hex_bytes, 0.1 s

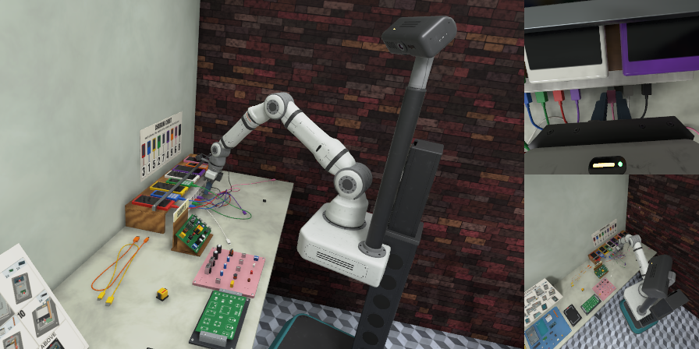R -181 717 1514, -22 97 4, 17 0 98, 15. Base. Camera 1549, 4 37 93, 99 -12 0

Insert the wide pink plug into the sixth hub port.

825801808800800800FFF800800800
